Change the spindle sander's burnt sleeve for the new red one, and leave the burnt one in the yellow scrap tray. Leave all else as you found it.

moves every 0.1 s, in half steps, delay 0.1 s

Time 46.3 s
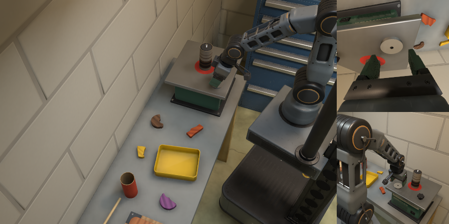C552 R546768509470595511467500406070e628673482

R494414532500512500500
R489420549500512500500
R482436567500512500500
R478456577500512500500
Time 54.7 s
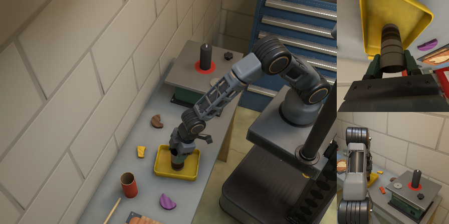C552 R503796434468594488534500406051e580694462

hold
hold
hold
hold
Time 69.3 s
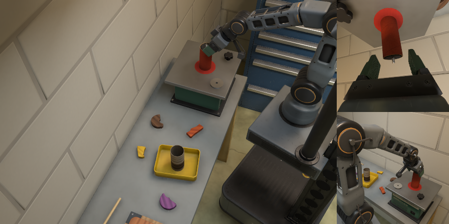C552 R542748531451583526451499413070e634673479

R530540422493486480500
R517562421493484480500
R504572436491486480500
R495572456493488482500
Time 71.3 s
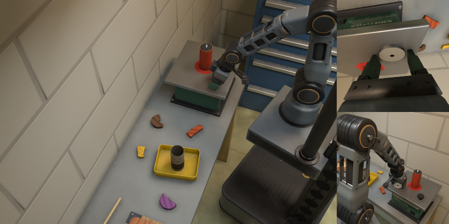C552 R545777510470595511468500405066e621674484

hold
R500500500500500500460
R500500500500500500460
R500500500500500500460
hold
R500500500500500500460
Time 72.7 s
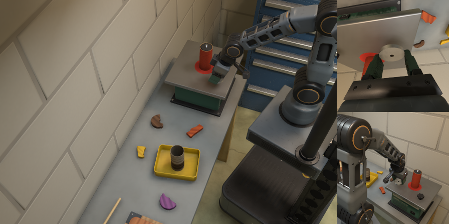C552 R545766510470595511466500406053e627673482

R493408522500510500500
R488410533500510500500
R481418545500510500500
R477428557500510500500
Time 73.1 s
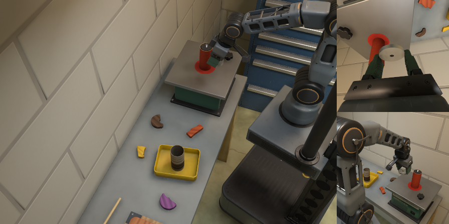C552 R543746516471595513459500409053e633673480

R472452574500510500500
R469476580500510500500
R472504568500508500500
R481524549502506500500
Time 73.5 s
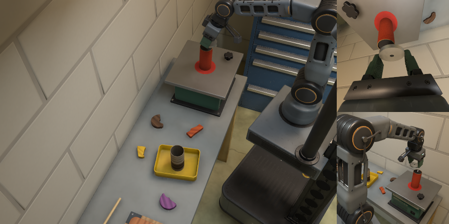C552 R537737531472595515452500412053e625673484

R490528527502504500500
R496522508
hold
hold
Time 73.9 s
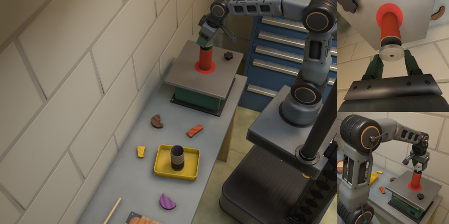C552 R535743536473595516450500413053e620674487

R500500500
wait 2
R500506500
R500510500
R500510500
R502510500
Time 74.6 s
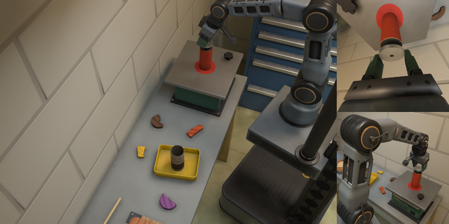C552 R535744536472595516450500413053e619674487

R500510500
R500510500
R500510500
R500510500
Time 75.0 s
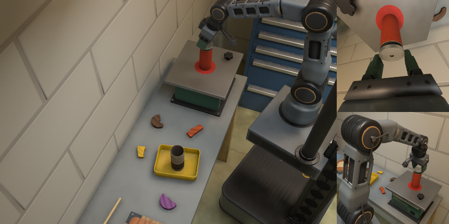C552 R535746536473595516450500413053e619674487

R500508500
hold
hold
hold
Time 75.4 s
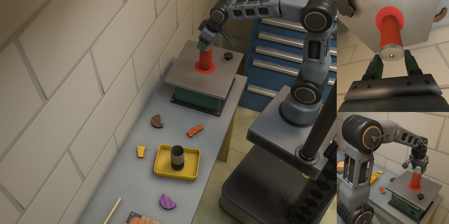C552 R535748536473595516450500413053e618674488

R500500500500500500515
hold
hold
hold
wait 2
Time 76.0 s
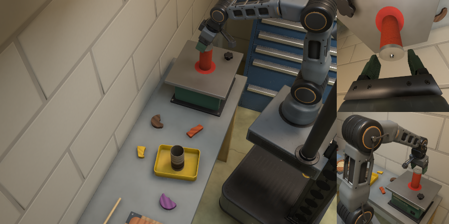C552 R535748536473595516450500413068e618674488

R502496500
R504486500
R508476498500498500500
R512470495500494498500
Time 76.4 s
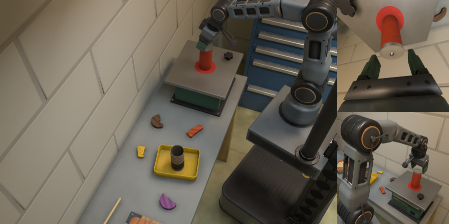C552 R535746536472595516450500413068e619674487

R518470497500486496500
R530474502500476492500
R545488509499468488492
R555508517499460486500
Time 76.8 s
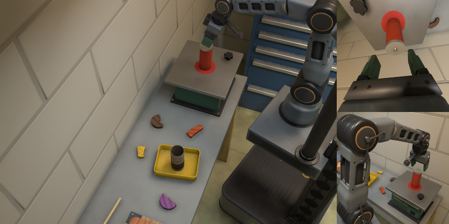C552 R541740536475596512463502407068e623674486

R559526523501454484500
R558538525501454484500
R553546523501454484500
R545552519501454484500
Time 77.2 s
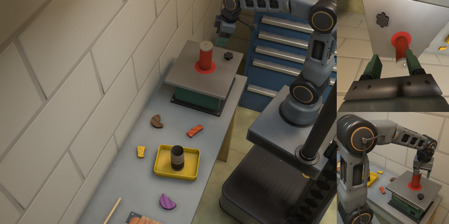C552 R554746541483598505497504400060e624674486

R539558518501454484500
R533562516499452482500
R525560513499456484500
R516554507501464488500
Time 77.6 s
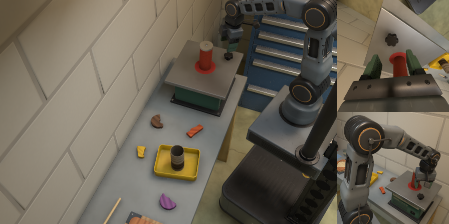C552 R562759544494600499533501405060e621674490

R510542505501472490500
R504526502500482494500
R502514500500490496500
R502506500
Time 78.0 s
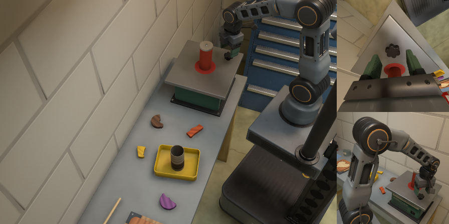C552 R564767545500600499550499413060e617676494

hold
hold
hold
R498508500
R500516500500500500495
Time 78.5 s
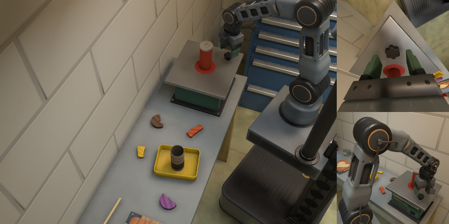C552 R564767545501600499551499414060e616676494

R500528500
R500534502500498500492
R500530502
R500522500
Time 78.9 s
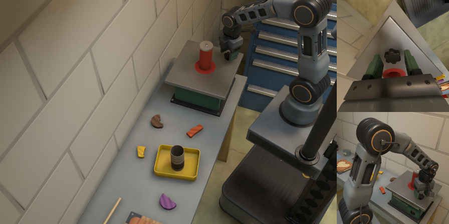C552 R564773546501600499551499414052e614677497

hold
R500502500
R500500500
hold
R500500500500500500460
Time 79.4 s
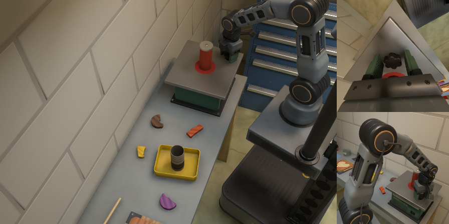C552 R564776545501600499551499414052e613677498

R500500500500500500460
R500500500500500500460
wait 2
R500500500500500500460
R500500500500500500490
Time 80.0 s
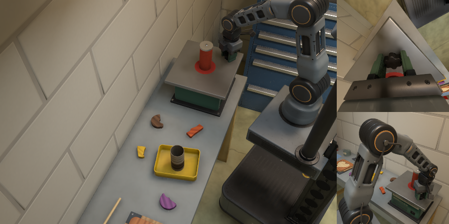C552 R564776545501600499551499414037e613677498

R500500500500500500490
R500498500500500500490
R500490500
R500480500500498500500
R500466500500484500500
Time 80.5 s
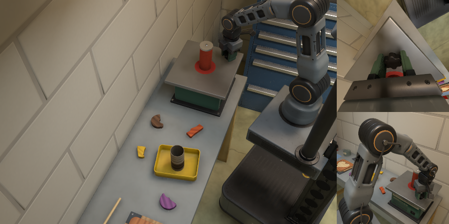C552 R564775545501600499551499414036e613677497

R500452498500468500500
R498440498500452500500
R494434496500442500500
R490432495500436500500
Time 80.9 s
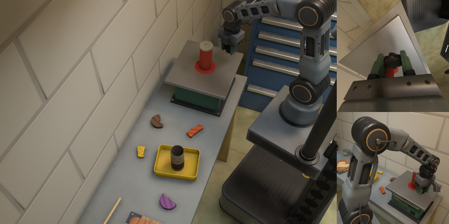C552 R563763545501600500574499432036e617675494

R486432495500434500500
R479434491500432500500
R473436490500432500500
R465440486500434500500
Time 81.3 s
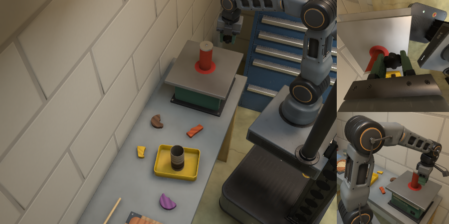C552 R560748543501600500597499477036e620674490

R457448482498434500500
R449460479498432500500
R443470477500432500500
R441488477500436500500
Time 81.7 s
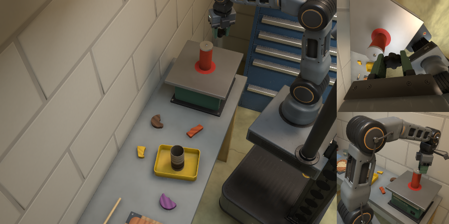C552 R549738539501600499596499528036e618675490

R443504477500440502500
R457516482500450502500
R473522490500464500500
R486522497500480500500
